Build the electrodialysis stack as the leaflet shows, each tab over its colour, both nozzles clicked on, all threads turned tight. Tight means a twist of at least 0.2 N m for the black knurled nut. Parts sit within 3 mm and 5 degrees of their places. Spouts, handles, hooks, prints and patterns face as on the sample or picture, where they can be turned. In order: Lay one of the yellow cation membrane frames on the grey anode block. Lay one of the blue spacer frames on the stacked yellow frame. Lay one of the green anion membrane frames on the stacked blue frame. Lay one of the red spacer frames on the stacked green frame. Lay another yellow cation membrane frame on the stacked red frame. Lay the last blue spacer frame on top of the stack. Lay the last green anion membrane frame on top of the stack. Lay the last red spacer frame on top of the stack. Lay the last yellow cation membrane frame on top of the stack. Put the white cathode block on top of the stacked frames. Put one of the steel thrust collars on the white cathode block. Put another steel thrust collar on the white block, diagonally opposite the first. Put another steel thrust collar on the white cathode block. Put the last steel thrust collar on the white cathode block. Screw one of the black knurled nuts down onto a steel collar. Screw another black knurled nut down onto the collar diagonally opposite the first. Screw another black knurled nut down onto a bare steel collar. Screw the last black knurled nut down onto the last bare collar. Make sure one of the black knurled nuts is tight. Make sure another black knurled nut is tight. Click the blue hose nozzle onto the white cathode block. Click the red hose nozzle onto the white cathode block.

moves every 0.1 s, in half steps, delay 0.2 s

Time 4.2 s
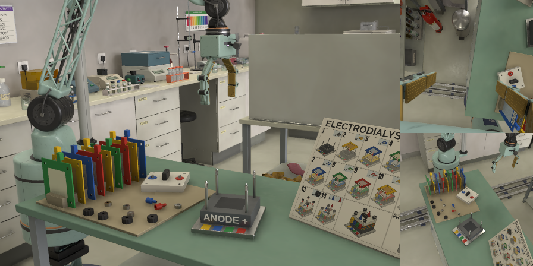C513 R519574683500600500444500417176e416432696

hold
B500497503
B500489510
B500477521
B500464532
B499453541
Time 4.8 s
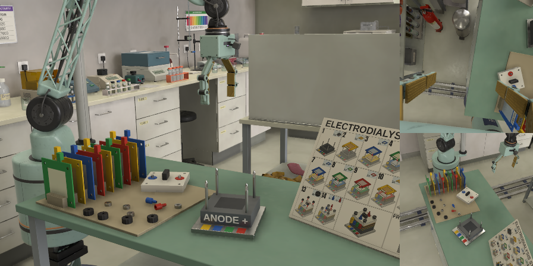C513 R518574683500600500445500416176e415432696

B497445549
B494439554
B492435558
B490434559
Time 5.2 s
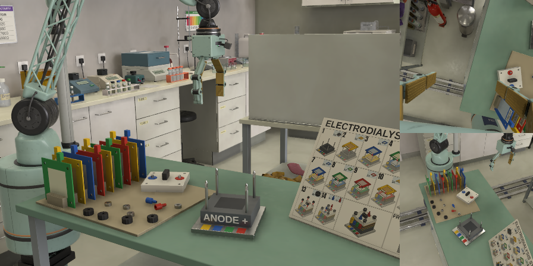C513 R510574687500600499455499411176e407432689

B487436558
B485441555
B484447550
B485455543
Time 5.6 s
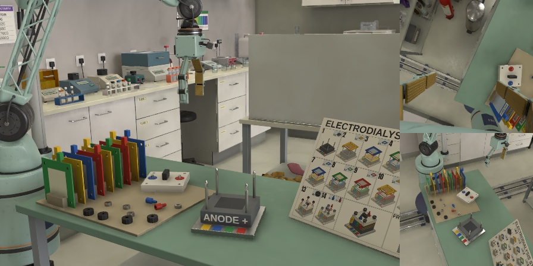C513 R491574694500600499472499404176e391432678

B487465535
B490476525
B494487513
hold
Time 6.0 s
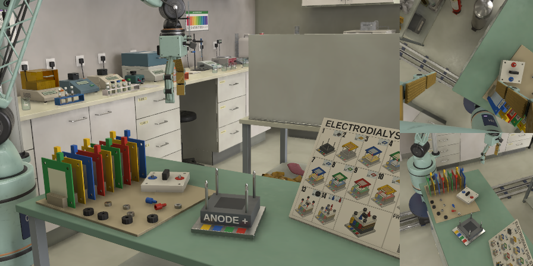C513 R477574698500600499483500401176e378432669

hold
hold
hold
hold
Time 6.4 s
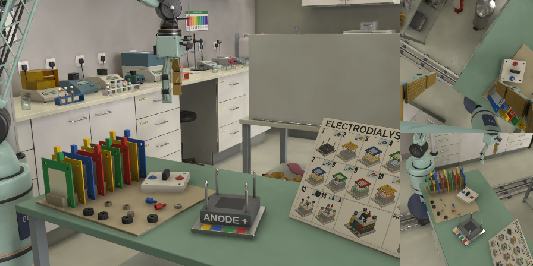C513 R475574699500600500485500401176e376432668

R491500493498494505460
R479500484494486513460
R470502477493478520460
R464502473490474525460
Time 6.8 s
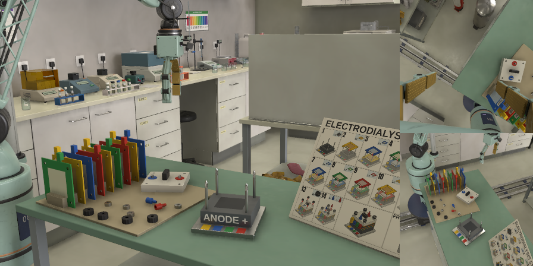C513 R474574698499600499486499401176e376432668

R460502468489472528460
R458502469487472528460
R458502469488472530460
R460502468486472531460
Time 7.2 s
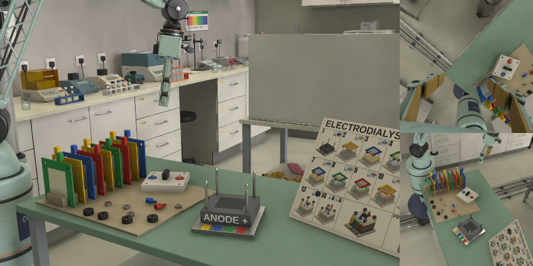C513 R466574692483598491507492401136e380434669

R460502468486472531460
R458500469487470528460
R458502469487470528460
R458502469487472528460
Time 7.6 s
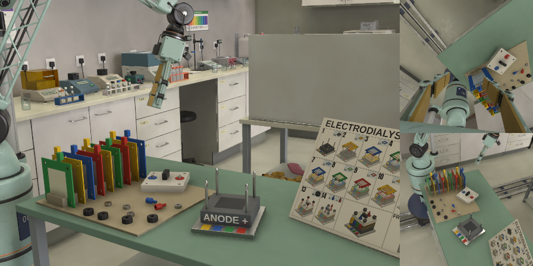C513 R458574686468592478528487405100e387437672

R461502470485472529460
R460500468485472529468
R461502470488470530500
R458500469488470530500
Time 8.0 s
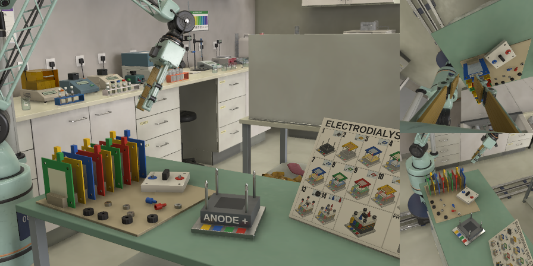C513 R449574679458583463550487414042e391440675

R462500472487472528500
R467502474486472526500
R473504478486472526500
R475504479488474526500
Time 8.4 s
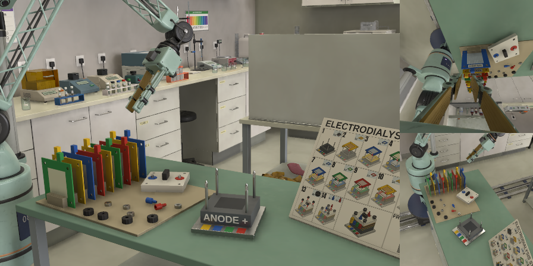C513 R441574673452571448568492427032e394443680

R472512476491480521500
R468518471492486514500
R469528469
R475532473499498503500
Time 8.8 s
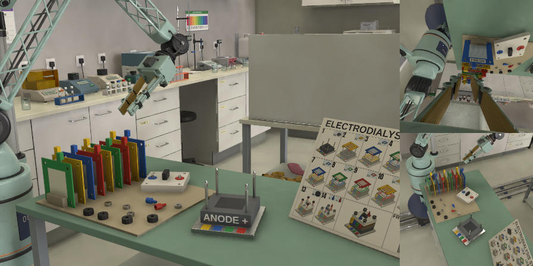C513 R436576668452559435580499440032e397446686

R485526482
R493512494
hold
R500500500
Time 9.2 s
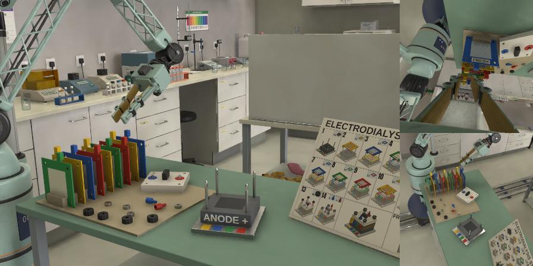C513 R431582663452557433581500442032e399447686

hold
hold
R493516494500500500494
R486532486
R481536477
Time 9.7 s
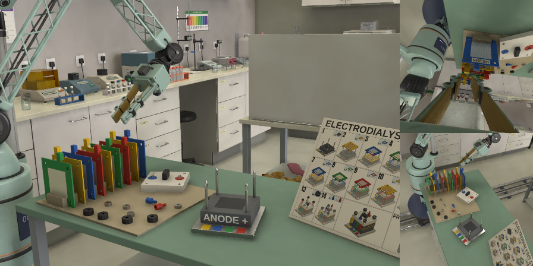C513 R431582663452557434581500441032e399447686

R482528475
R483520477
R487516482
R490510491
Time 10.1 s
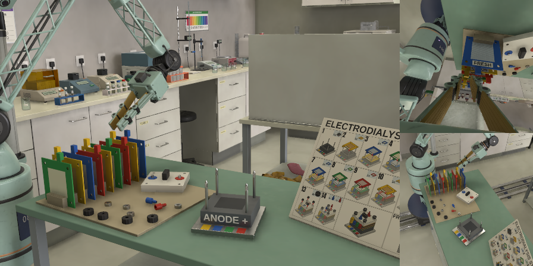C513 R428587660452556433581500441026e401448686

R497504497
hold
R500500500502500499487
R500500500
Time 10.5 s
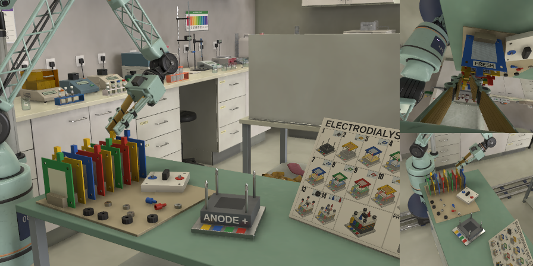C513 R426590656452557433581500441026e401448685

hold
hold
hold
R500500500500500500494
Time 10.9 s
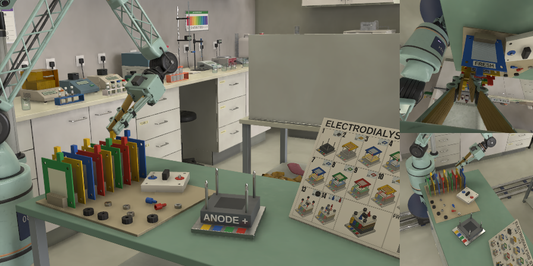C513 R426590656452558434581500441017e401448684

hold
hold
R500472500
R502442499
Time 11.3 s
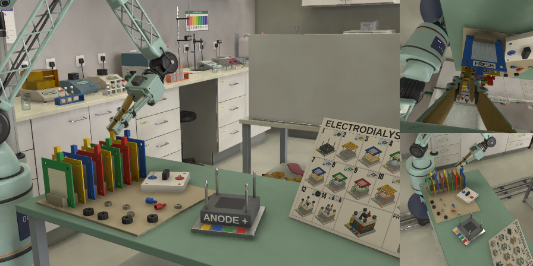C513 R426590656452557434581500441016e401448684

R503412497501500497500
R513404489503500497500
R537424469504500499500
R570454448504500499500
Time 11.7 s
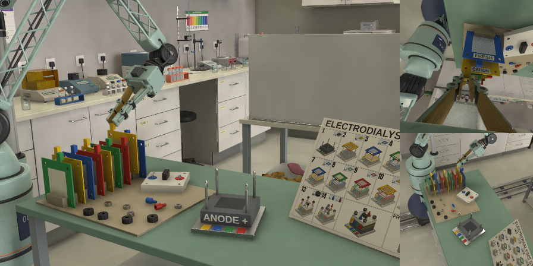C513 R426583656452558434581500441016e394443681

R590482434503498501500
R593492429502496499500
R592498427502494495500
R588498426503494492500
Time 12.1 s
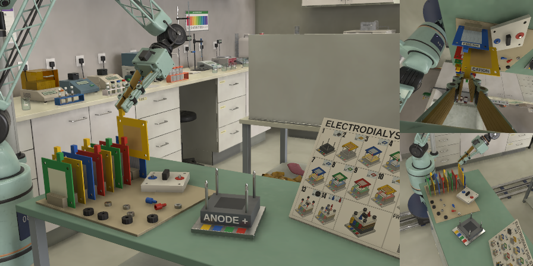C513 R438568648452563439580503441016e392440672

R574498423511494489500
R560500422518492487500
R549502413527490481500
R545504408530490478500
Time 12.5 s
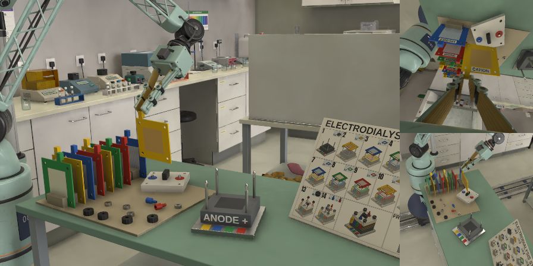C513 R456568633455568442581504442016e399443664

R541506403534490477500
R541504403534490477500
R542504403534492477500
R542504403532492477500
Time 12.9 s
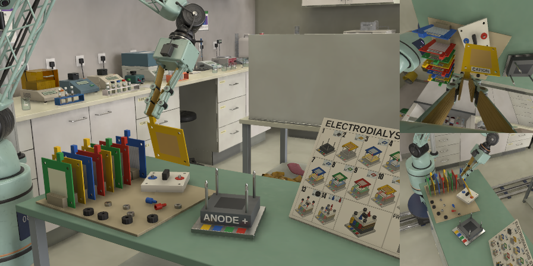C513 R466569615466583457584507447016e393439650

R542506401533492479500
R542504401533492479500
R542504401532494477500
R542506401532494477500
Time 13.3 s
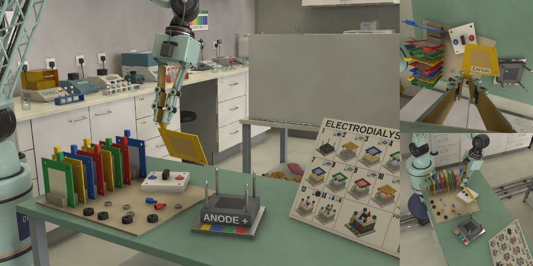C513 R474569596479595479588509453016e388437635

R542506401534494477500
R542506403535494478500
R542506401533494479500
R542506401533494479500
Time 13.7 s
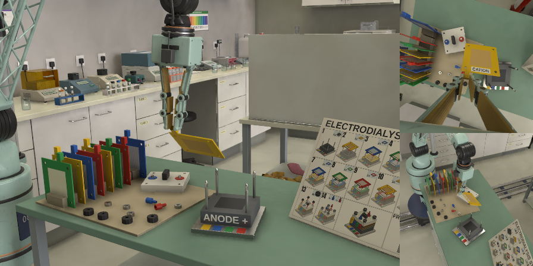C513 R483570576492600503591508459016e389440618

R542508401535494478500
R542506401535494478500
R542508401535494478500
R541508405535496480500
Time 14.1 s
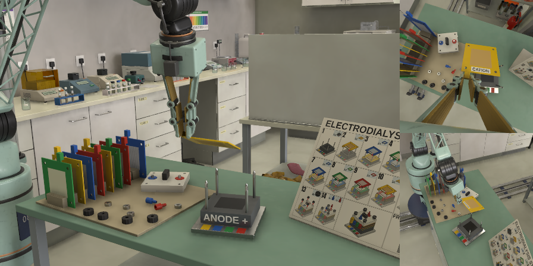C513 R490570559503597524593506465016e396451596

R534514421532496482500
R526520443526498484500
R513534467515500490500
R507544480
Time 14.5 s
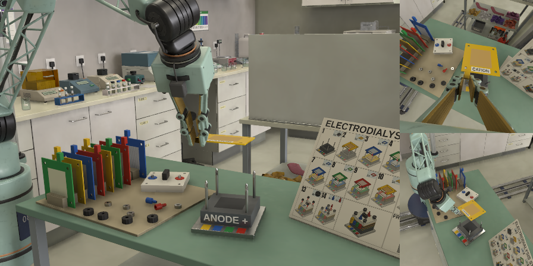C513 R500572538513586549596502471016e404468573

R504536494
R502518499
R500504500
hold
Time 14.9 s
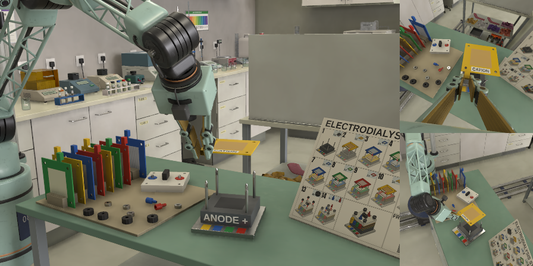C513 R502579533516581556596501471016e406476564

hold
R500524500
R500550500
R502568499502500499500
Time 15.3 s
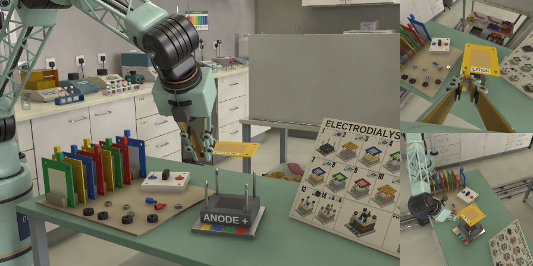C513 R502579533516582555596500471016e406476565

R499564498502500499500
R499554498
R498544501
R498534501
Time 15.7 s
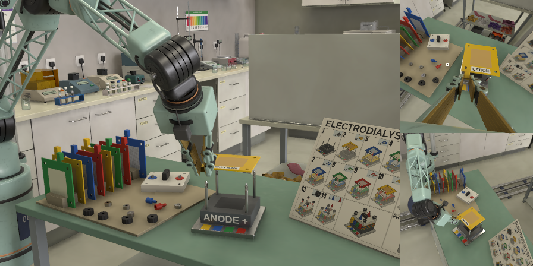C513 R502589533516582556596501471016e409480562

R500534500
R499532498
R500538500
R500548500
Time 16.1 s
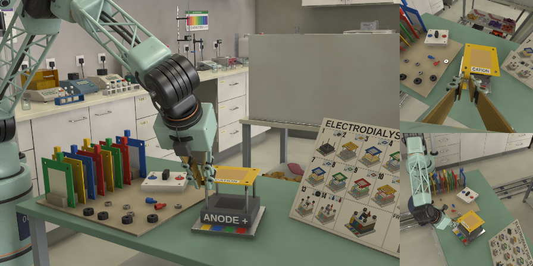C513 R502599533516582556596500471016e410482561

R500560500
R500560500
R500554500
R500538500
